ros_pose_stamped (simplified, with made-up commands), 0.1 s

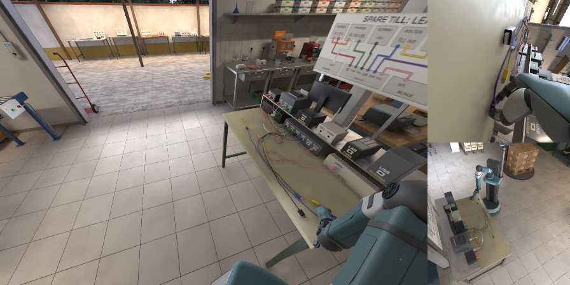R 562 -134 13, 50 -68 -54, 81 59 0, 4, tips 15 33 124, 18 59 125, 7 45 63. Base. Head 32 42. Camera 10 218 766, 63 40 -67, 54 -84 0
pose: {position: {x: 0.5619, y: -0.1339, z: 0.0130}, orientation: {x: 0.396, y: 0.783, z: -0.219, w: 0.428}}
gripper: {position: 0.0035}
thumb: {thumb_x: 0.0152, thumb_y: 0.0333, thumb_z: 0.1235}
index: {index_x: 0.0180, index_y: 0.0590, index_z: 0.1249}
middle: {middle_x: 0.0067, middle_y: 0.0447, middle_z: 0.0628}
base: {forward: 0.0000, left: 0.0000, turn_left: 0.000}
head: {pan: 0.565, tilt: 0.734}

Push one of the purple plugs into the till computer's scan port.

pose: {position: {x: 0.5614, y: -0.1337, z: 0.0107}, orientation: {x: 0.395, y: 0.784, z: -0.219, w: 0.426}}
gripper: {position: 0.0000}
thumb: {thumb_x: 0.0192, thumb_y: 0.0579, thumb_z: 0.1135}
index: {index_x: 0.0200, index_y: 0.0350, index_z: 0.1139}
middle: {middle_x: 0.0066, middle_y: 0.0449, middle_z: 0.0634}
